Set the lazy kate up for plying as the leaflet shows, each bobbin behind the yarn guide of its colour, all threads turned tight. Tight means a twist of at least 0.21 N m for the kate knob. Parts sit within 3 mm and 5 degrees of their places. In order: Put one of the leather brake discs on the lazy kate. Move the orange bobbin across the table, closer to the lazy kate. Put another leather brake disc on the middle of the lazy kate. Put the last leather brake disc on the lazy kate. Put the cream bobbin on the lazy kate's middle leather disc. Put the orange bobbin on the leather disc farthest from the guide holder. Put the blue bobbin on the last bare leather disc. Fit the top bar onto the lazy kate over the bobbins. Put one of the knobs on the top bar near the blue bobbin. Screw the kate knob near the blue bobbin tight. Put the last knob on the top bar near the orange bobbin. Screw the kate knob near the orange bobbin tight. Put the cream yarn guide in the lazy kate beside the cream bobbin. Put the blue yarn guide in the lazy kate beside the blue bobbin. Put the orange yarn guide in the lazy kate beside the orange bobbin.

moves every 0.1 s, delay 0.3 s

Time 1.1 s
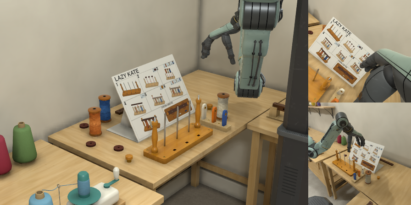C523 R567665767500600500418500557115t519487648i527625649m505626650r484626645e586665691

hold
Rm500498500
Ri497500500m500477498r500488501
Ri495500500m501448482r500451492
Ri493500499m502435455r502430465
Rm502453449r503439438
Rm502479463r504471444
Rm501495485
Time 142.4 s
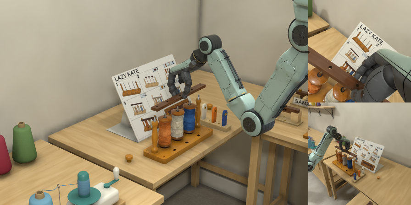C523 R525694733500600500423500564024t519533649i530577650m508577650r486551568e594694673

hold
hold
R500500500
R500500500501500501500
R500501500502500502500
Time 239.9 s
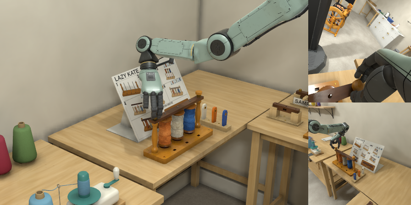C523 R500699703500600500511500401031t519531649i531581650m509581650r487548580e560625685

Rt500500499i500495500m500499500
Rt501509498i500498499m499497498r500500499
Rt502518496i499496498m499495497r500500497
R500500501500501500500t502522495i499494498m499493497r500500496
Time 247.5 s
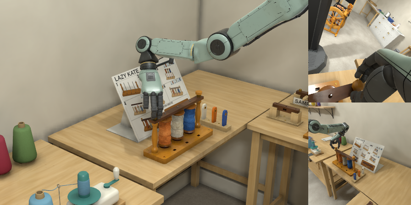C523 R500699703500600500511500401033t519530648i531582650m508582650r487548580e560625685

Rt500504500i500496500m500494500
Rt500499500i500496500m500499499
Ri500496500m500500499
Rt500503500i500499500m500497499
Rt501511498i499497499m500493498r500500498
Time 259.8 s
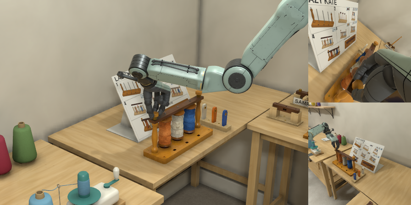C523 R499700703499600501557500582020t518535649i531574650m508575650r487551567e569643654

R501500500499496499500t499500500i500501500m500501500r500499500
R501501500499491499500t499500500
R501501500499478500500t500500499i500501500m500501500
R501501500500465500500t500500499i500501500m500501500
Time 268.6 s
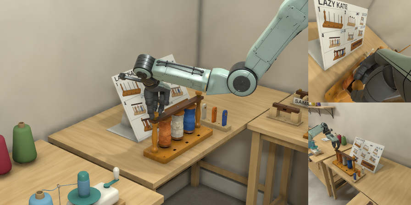C523 R499700703500600500537500593025t519532649i531576649m508577650r487552568e573646653

R500501500500463501500t501500500r500498508
R500500500500465500500t501501500
R500500499500466500500r500500503
R501501499499467501500
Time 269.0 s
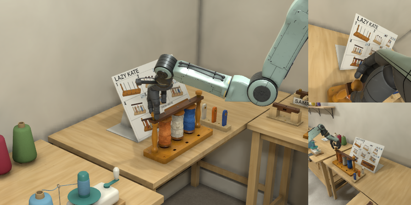C523 R500700703500600500479500598034t519529649i531581649m508582650r487549575e590654650

R501500500499469501500r500500501
R500500500500470501500
R499500500500470501500
R500501500499470500500
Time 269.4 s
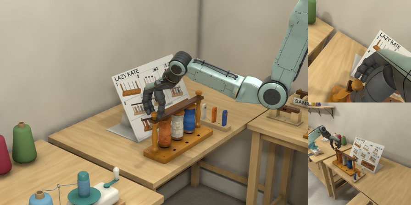C523 R500700703501600500434501575033t519530649i531581649m508582650r487548579e600656650

R500500500499470500500
R500500500499471500500
R500500501500471500500
R500500500500469500500
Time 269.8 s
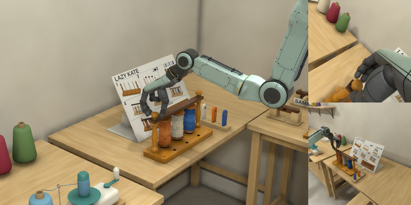C523 R500700703501600500407501538033t520530649i531581649m508582650r487548579e602657652

R500500500499467500500
R501500500499466500500
R500500501499465500500
R500500500500462500500
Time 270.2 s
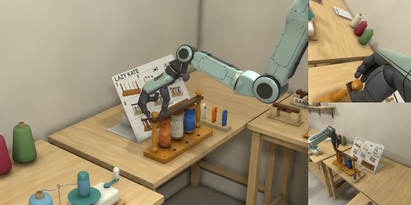C523 R500700703500600501400500492033t520530649i531581649m508582650r487548579e598655658

R500500500500460499500
R500500500499459499500
R500499500499458499500
R500499500500458499500
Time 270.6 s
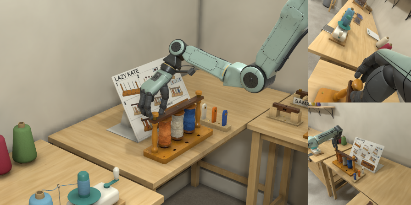C523 R500700703499600501420500440033t520530649i531581649m508582650r487548579e589649669

R500499500500460499500
R500500500500462499500
R500499499500467499500
R500499499500481499500
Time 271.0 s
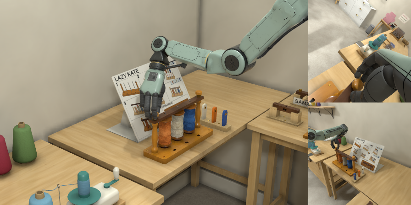C523 R500700703499600500470500404033t520530649i531581649m508582650r487548579e573638680

hold
hold
hold
hold
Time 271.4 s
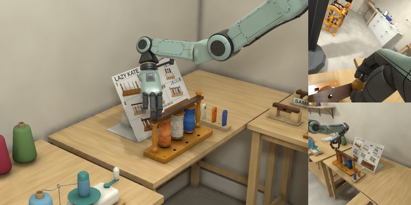C523 R499700703500600500509500400033t520530649i531581649m508582650r487548579e561626685

Rt500503500i500499501m500497500
R500500500t500506500i500496501m500494500
Rt500509500i500492500m500491500
Rt500510500
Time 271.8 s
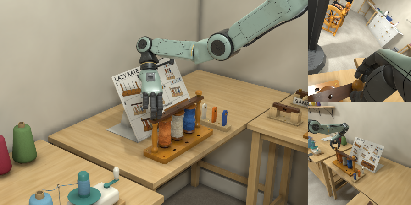C523 R500700703500600500508500400033t520530649i531581650m508582650r487548579e560625685

Rt500499500i500493500m500499500
Rt501510497i499496499m500495498
Rt502523492i498489496m500488495r500500497
Rt504535487i497485494m499484493r500500496
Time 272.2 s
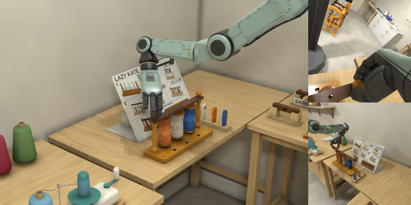C523 R500700703500600500508500400022t519535650i531576650m508576651r487548579e560625685

R500500500500505500500t504532488i498486495
R500500500500519500500t503532488i497485495m499484493r500500497
R500500500501532501500t504532488r500500497
R500500500501538501500t504534487i497484494m500484493r500500497
R500500500500541500500t504536485i497482493m500483492r500501497
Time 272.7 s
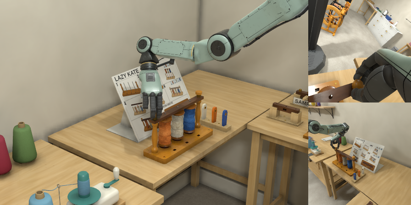C523 R500700703501600500505500400019t519536649i531574650m507575650r487548576e561626684

R500500500500542500500r500501497
R500500500500541501500r500501497
R500500500501541501500r500501497
R500500500501540500500
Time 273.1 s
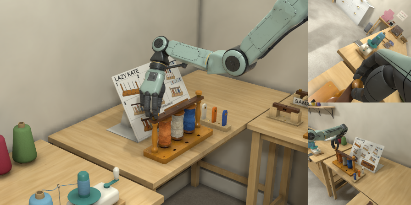C523 R500700703501600500453501412019t519537649i531574650m507575650r487549572e576640678

R499500500500537500500
R499500501500536500500r500502499
R500500501500535500500
R499500501501532500500
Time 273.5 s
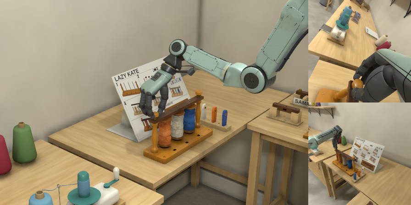C523 R500700703501600500410501456019t519537648i532574650m508575650r487550569e591651667

R499500501501530500500
R500500501501530500500
R499500501500530500500
R499500501500529500500
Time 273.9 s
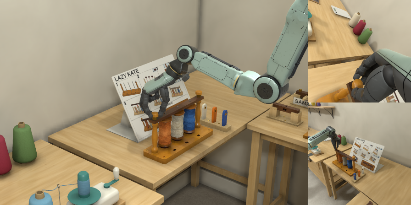C523 R500700703501600499400501507019t519537649i532574650m508575650r487552568e599655657

R500500501501529500500
R500500501501530500500
R500500501500531499500
R500500502500531499500
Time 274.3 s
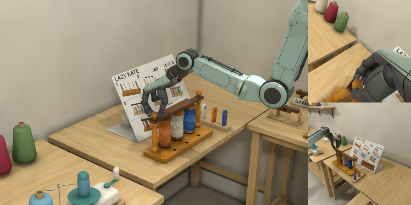C523 R500700703500600499414500550019t519537649i532574650m508575650r487552568e603657652

R500500502500531499500
R500500502500532499500
R500500502500534499500
R500500502500535499500
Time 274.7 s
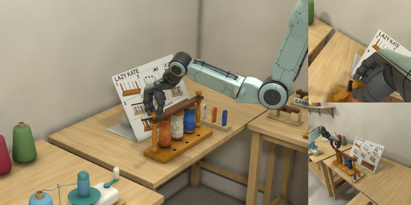C523 R500700703500600500445500584019t519536649i531574650m508575650r487552568e600656650

R501500502500534499500
R502500501500529499500t508537485m499482492
R502500501499522499500
R502500501499519499500t511537486
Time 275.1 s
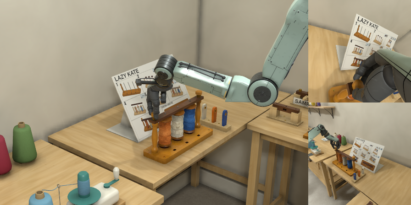C523 R499700703499600500492500600018t517536648i531573649m508575650r487552568e589653650

R503500501499518499500
R503500501499518498500t513537485i497485494
R502500501499518498500
R503500500499518499500
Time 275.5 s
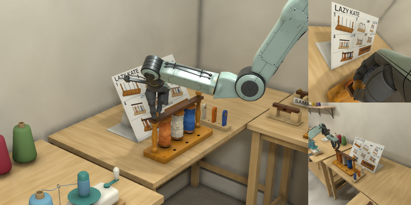C523 R499700703499600500528500596018t514536648i531572649m507575650r487552568e579649651

R503500500499518499500
R503499500499513499500t515537485
hold
Rt517537485
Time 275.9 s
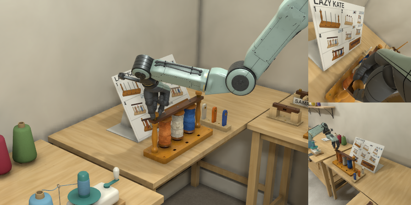C523 R499700703499600500551500586018t514537648i532571649m507576650r487552568e571645653

hold
Rt515532488i496488495m500484493
R502500500t507514496i498495498m500493497
Rt499500500i499500500m500501500
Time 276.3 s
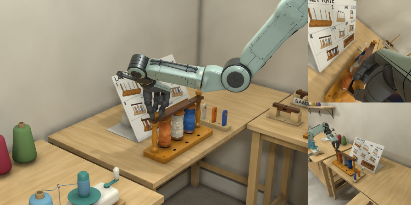C523 R499700703499600501560500580017t513537648i532571649m507575650r487552568e568643654

Rt500499500i500501500
Rm500501500
R501500500t500501500m500501500
Rt500499500i500501500m500503500
Rt502496499i500506500m500506500r500499502
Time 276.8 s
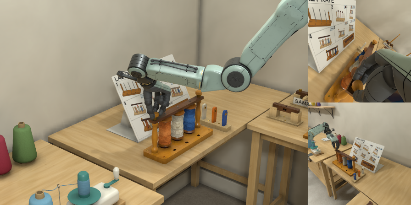C523 R499700703499600500560500580022t513534648i532573649m508576650r487552568e568642654

Rt505494499i500510500m500506500r500498506
Rt506496500i499508500r500499506
Rt504499501i499504501m500501500r500499507
Rr500499506
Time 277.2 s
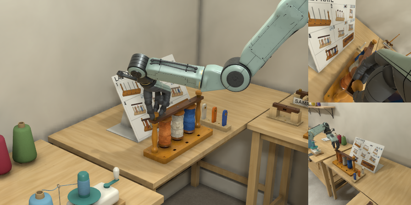C523 R500700703500600500561500580026t513532648i532575649m508579650r487552568e568642655

Rr500498505
Rt501501500m501500500
hold
R500499500r500500501
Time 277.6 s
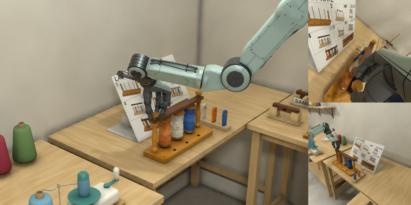C523 R500700703500600500561500580035t518528649i531583650m508583650r487550576e568642655

R500490500
R500477501
R508473510
R517477523501501501500
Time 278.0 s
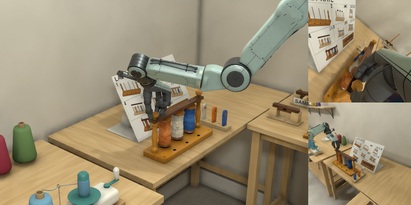C523 R500699703500600500561500580034t519529649i531583650m509583650r487548579e568642655

R525491534
R528507539501501501500
R525512534
R518510524501500501500
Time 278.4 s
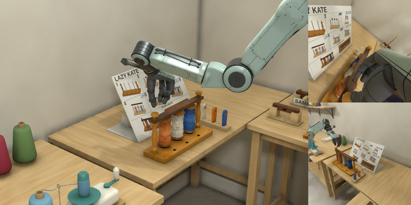C523 R504689710498600501561501579034t519529649i531583650m509583650r487548580e570643656

R509505513
hold
R500500500
hold
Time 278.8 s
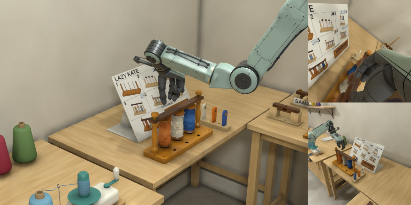C523 R514693723497600501562501579034t519529649i531583650m509583650r487548580e577647660

hold
Rt500497501i499504501m499497498
Rt500486502i497517502m498483487
Rt500472502i494529502m498471466
Rt501468500i492532499m500475452
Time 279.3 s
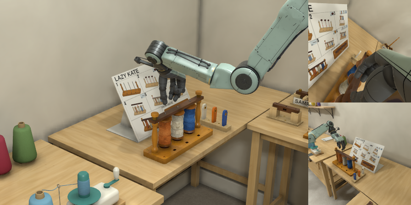C523 R514693723497600502561501579034t519529649i531583650m509583650r487548580e578647660

Rt500471497i493525496m501487456
Ri494514496m501497478
Rm501498492
Rt500497499m500500496
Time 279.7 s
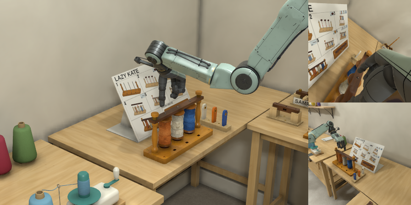C523 R514693723497600502562501579060t519504651i526611653m506555616r487548580e578647660

Rm500501496
hold
hold
hold
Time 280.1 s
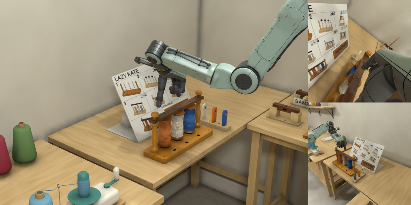C523 R514693723497600502562501579081t519488648i520624649m508551592r487548580e578647660

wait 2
R506501511501500500500t500506501i500499500
R513502524t500509501i500495501
R519502535501501501500t500512501i500493501
R523502543501501502500t500511501i500493500
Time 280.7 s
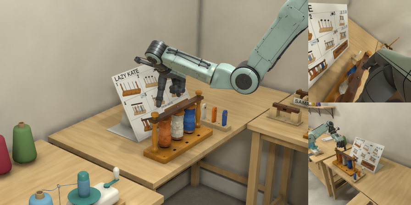C523 R514693723497600502561500579082t519487647i520624649m508552590r487548580e578647660

R526503546t500511500i500495498
R526503546502500501500t500511500i500497498
R525503546502501502500t500511500i500496499
R525503546502501502500t500511500i499493500
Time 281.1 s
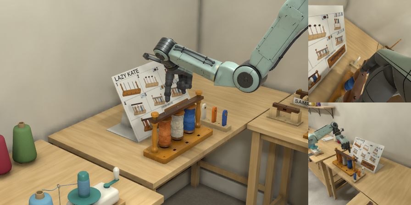C523 R523695740496600503562501578062t519501649i520612652m508552590r487548580e582648665

R527503545t500510500i499490500
R529503544502501501500t500509500i500489500
R532503541502501501500t500509500i500489500
R535504538502500501500t500507500i500489500
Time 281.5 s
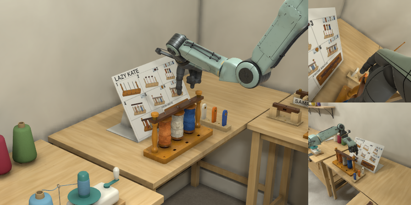C523 R534696760493600504563501578045t519514649i519605650m508552590r487548580e586647673

R537510533502501501500t500502500i500495500
R535519526503501502500t500502500i500495500
R523534515t500502499i500496499
R510544505502501501500t501514497i502485497m500500497r500500497
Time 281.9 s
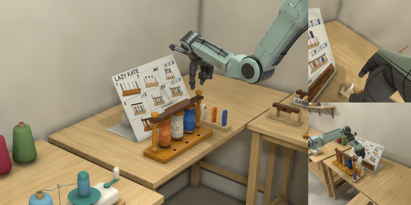C523 R549698778492599506563501577029t519524649i519592650m508552590r487548580e590646680

R502540500t500501500i500498500m501500500r499500500
R499528499t500506499i500494499m500500499r500500499
R499514499t500493501i499505501m500500502r500500502
Rt500495501i499503501
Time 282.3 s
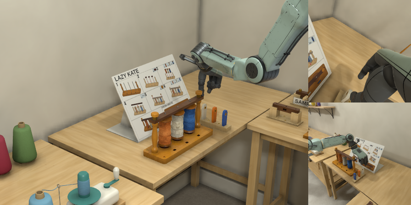C523 R558713784490599508564500576017t520531647i521582648m508552588r487549578e595646682

Rr500500501
hold
R499502500
R499512500
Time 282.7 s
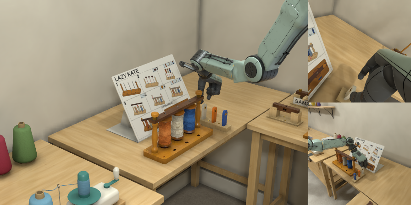C523 R557718784490599509565500576023t520527648i520586650m508552589r487548580e594646682

R499521500500499501500
R500524500
R501522500
R501513499
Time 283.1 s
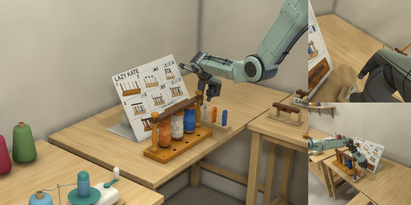C523 R557722783490599509564500577025t519525649i519587650m508552589r487548580e594646683

R500504499
hold
hold
Rt500504500i500497500
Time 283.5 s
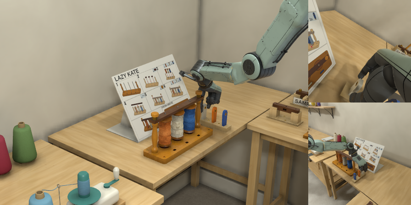C523 R557729783489599509564500577025t519525649i519587650m508552589r487548580e593644685

Rt500507500i501494500
hold
Rt500505500i501494500
Rt500504500i500494500
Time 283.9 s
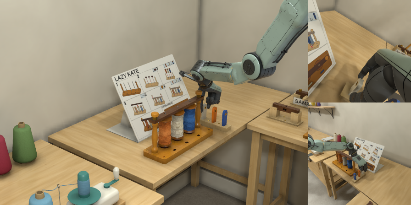C523 R557729783489599509564500577023t520527649i520586650m508552589r487548580e593644685

Rt500504500i500494500
Rt500504500i501494500
Rt500502499i500496499
Rt500508497i501491497m500500498r500500497
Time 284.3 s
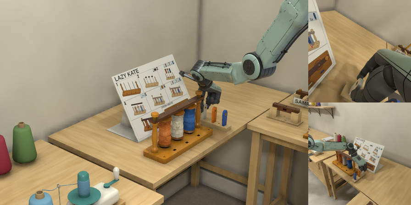C523 R557729783489599509564500577013t520534649i520579650m508552589r487548580e593644685

R500500500t501514496i502486496m500500496r500500496
R500498500t501516496i502486496
R500491500t502516496m500500496r500500496
R500482500i502486496m500500496
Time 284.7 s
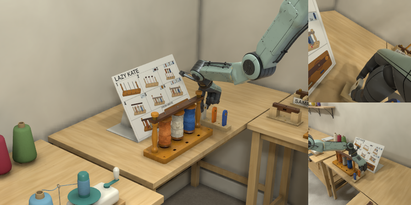C523 R557729783489599509564500577011t519534648i521576650m508552589r487549578e593644685

R500475500m500500496r500500497
R500470500m500500496r500501497
R501461499
R503454495m500500496r500501497
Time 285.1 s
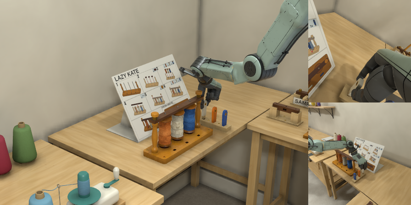C523 R557724783489599509564500577010t519535648i521576650m508552583r487549574e593645684

R508460483
R513470471m500500497r500501497
R517488461m500501498
R518503455
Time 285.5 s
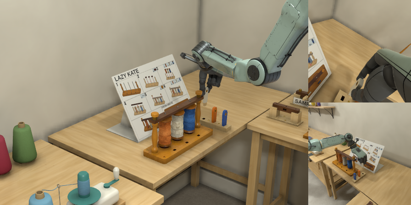C523 R558706782489599509564500577010t519535648i521576650m508553579r487550570e596648680

R515514452m500501499r500501499
R507518452
R495519453
R484518455
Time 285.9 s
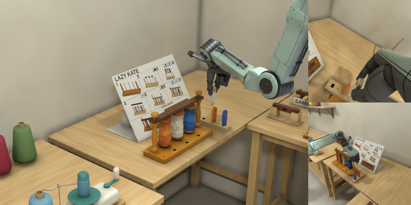C523 R565702764489599509564500577010t519535648i521576650m508553576r486551568e604654666

R474517460
R466517465
R461515469
R459514471
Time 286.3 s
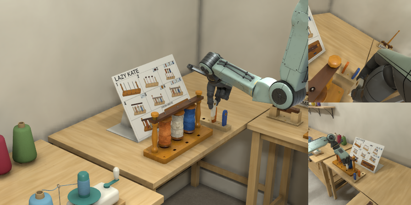C523 R561710744489599510564500577011t519535648i521576650m508554576r486551568e612658652

R459514471
R460514473499500501500
R472515481
R486516491
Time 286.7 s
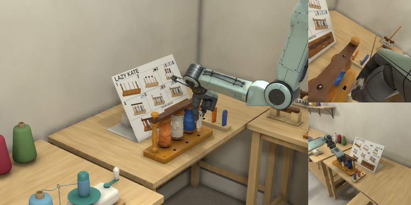C523 R544716730489599510564499577011t519535648i521576650m508554576r486551568e607658651

R495511497
hold
hold
R500503500500501500500
